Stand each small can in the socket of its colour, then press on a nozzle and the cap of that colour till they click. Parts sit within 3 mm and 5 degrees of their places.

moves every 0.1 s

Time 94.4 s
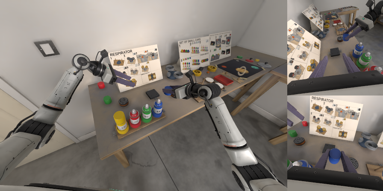C545 R539601371460557571587500549047e588598261 L484587372572561532541500409063e409581289 E506545

R477473468500497500500
R476477465
R475479464500498500500
R474482464499497500500
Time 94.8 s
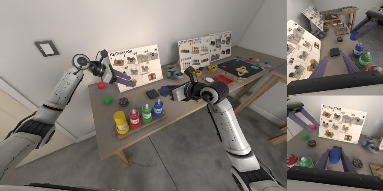C545 R529589356458557571586499552047e587600260 L484587372572561532541500409063e409581289 E506545

R476487467499497500500
R484501479
R493513491500498500500e497508488
R498511498
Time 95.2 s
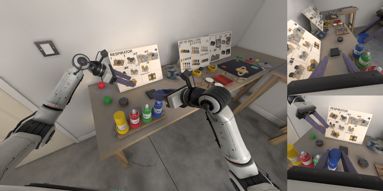C545 R522588347456557569584499554047e586602257 L484587372572561532541500409063e409581289 E506545

hold
R499501500
hold
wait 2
R500507500
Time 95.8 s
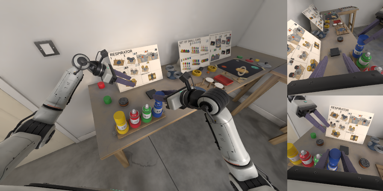C545 R521590346455557569584499555047e585602256 L484587372572561532541500409063e409581289 E506545

R500514500500500501500
R501518500
R501517500
R500514500
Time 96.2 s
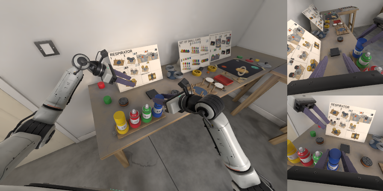C545 R522597346455557569583500555049e586604251 L484587372572561532541500409063e409581289 E506545

R500510500
R500505500500500500505
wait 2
R500501499499500500490
hold
R500503500
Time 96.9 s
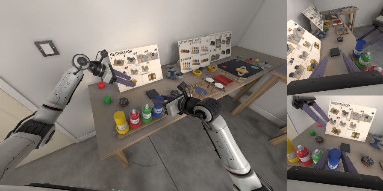C545 R522599347455557569584500555050e587605250 L484587372572561532541500409063e409581289 E506545

R500507500
R500511499
R500514499
R500516499
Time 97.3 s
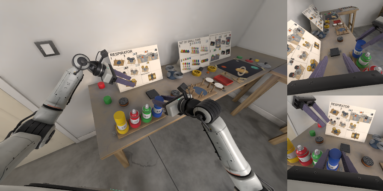C545 R522600347454555570584499555050e587605249 L484587372572561533541500409063e409581289 E506545

R499516500
R499511500
R500501499
R499497499
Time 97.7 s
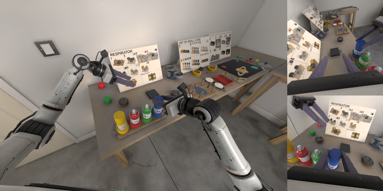C545 R522599347455556569584500555050e587605249 L484587372572561532541500409063e409581289 E506545

R500496499
R500496499
hold
hold
hold
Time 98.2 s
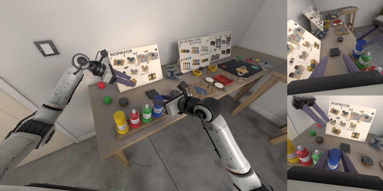C545 R521599347455557569584500555050e587605250 L484587372572561532541500409063e409581289 E506545

R500501499
R500504499500500500514
hold
hold
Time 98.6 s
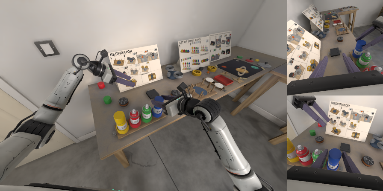C545 R521600346455556569584500555064e587605249 L484587372572561532541500409063e409581289 E506545

R500500500
hold
hold
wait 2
R500487500 L486507499500494500515
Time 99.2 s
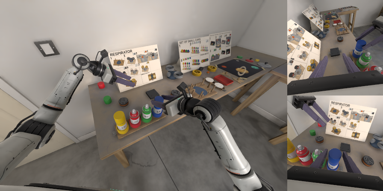C545 R521600346455557569584500555064e587605249 L484587372572561532541500409063e409581289 E506545

R502474501 L470514497500488500500
R508469506 L459518496500485500500
R516473512500499499500e505487521 L456521497500483500500e477513465
R524486517e509489513 L455522497500482500500e480512464
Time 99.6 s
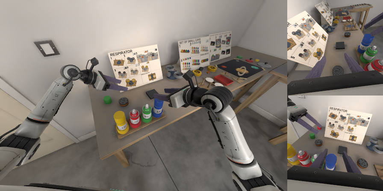C545 R525588349455557569583500555064e588601258 L468595370563561548560500420078e399586276 E506545

R527497519500499500500e512492505 L454522496500483500500e480509464
R522501516 L454521496500483500500e482506465
R515501511 L454522496499482500500e485505466
R508501506 L455523496499482500500e490505468
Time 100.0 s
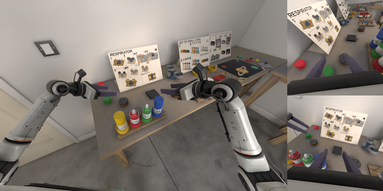C545 R535587356454557568583500556064e592598259 L448605368548561563579500439078e391589260 E506545

L459524497500484500500e495507472
L474523501500488501500
L490521505500493501500
L498513504
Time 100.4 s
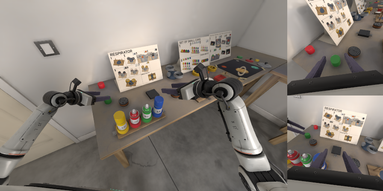C545 R535587356454557568583500556064e592598259 L436614369536561570589500455078e391593252 E506545

L500504501500499500500
hold
L500500500
hold
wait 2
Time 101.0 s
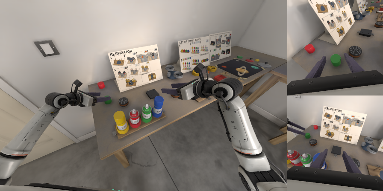C545 R535587356454557568583500556064e592598259 L435615369535561571590500456078e391593251 E506545

L503512506
L505525511
L505526511
L504519509500500500468
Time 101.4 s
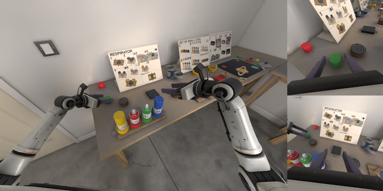C545 R535587356454557568583500556064e592598259 L437623373535562571590500455078e395595253 E506545

L503511505
L501504501
L500501499
hold
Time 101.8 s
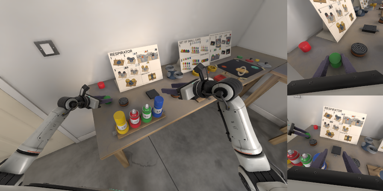C545 R535587356454557568583500556064e592598260 L438626374535562570589500455049e396596254 E506545

hold
hold
L500500500500500500496
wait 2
L507486497500501500500
L516472492500503500500
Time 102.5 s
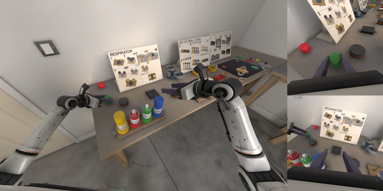C545 R535587356454557568583500556064e592598259 L440622373536561570589500454048e396596254 E506545

L527469486500505500500
L537473481500507500500
L542476479500507500500
L543477478500507500500
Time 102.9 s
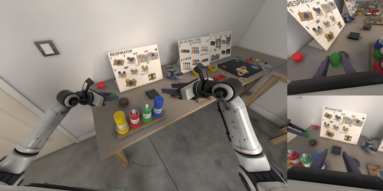C545 R535587356454557568583500556064e592598259 L454612365541562567585500447048e396595256 E506545

L543478478500507499500
L543478478500507499500
L543478478500508500500e515504514
L543477478500508500500
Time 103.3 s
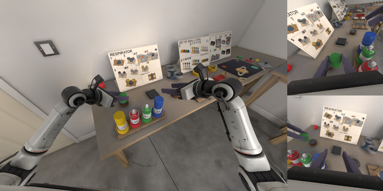C545 R535587356454557568583499556064e592598259 L475600354549561562578500437048e401597261 E506545

L543477478500507499500
L542478478500507500500
L543478477500507500500
L543478478500507500500
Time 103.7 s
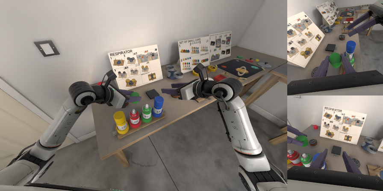C545 R535587356454557568583499556064e592598259 L494591344555561557571501430048e410598270 E506545

L543480478499508500500
L540486479499507499500
L526500485500506499500
L512512493
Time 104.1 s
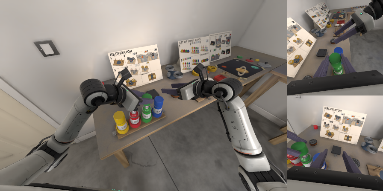C545 R535587356454557568583500556064e592598259 L508587337560561551565500424048e419597277 E506545

L503511498500502500500
L500504500500501500500
hold
hold
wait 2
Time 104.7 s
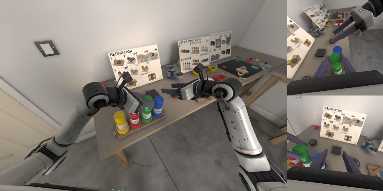C545 R535587356454557568583500556064e592598259 L509590337561561550564500423048e419598275 E506545

L499507500
L499515500e498506489
L499518500e498507487
L499517500
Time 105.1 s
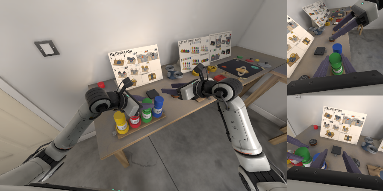C545 R535587356454557568583500556064e592598259 L509595337561561550564500423049e418600272 E506545

L500514500
L500510500
L500505500500500500504
hold
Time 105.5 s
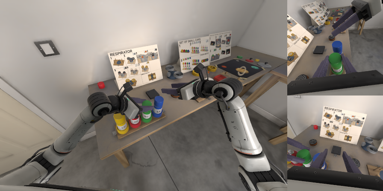C545 R535587356454557568583500556064e592598259 L508599337561561550564500423050e416601269 E506545

hold
L500500500500500501490
hold
L500502500
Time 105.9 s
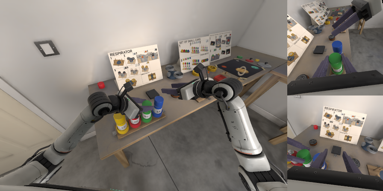C545 R535587356454557568583500556064e592598259 L508599337561562550564501423051e417601269 E506545

L500506500
L500510500
L500513500499500500500
L500515500
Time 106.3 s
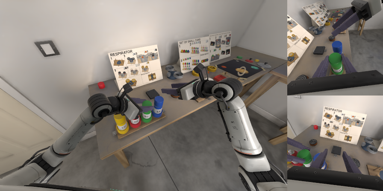C545 R535587357454557568583499556064e592598260 L509599337562560551564501423051e416602268 E506545

hold
L499509500
L499500500
L500495500
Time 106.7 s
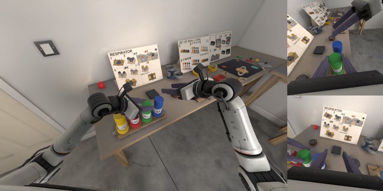C545 R535587356454557568583500556064e592598259 L508599337561561551564500423051e416601268 E506545

L500495499
R500499499
hold
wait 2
L500502499
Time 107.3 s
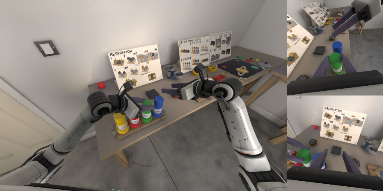C545 R535587356454557568583500556064e592598259 L509598337561561551564500423051e416601269 E506545

L500504499499500500513
hold
L499500499
hold
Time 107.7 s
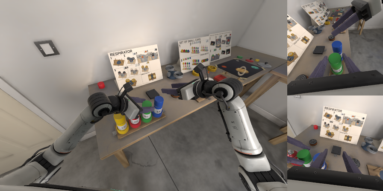C545 R535587356454557568583500556064e592598259 L509599337561561550564500423064e416601269 E506545

hold
hold
hold
hold
L500481501500499500500
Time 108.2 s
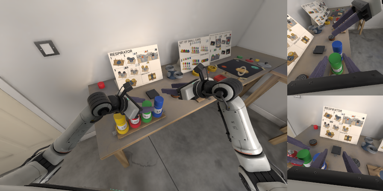C545 R535587356454557568583500556064e592598259 L508598337561561550564500423064e416601269 E506545

L497464503500497500514
L485465512500494500500
L470476522501492500500
L461492529501492500500e485494499
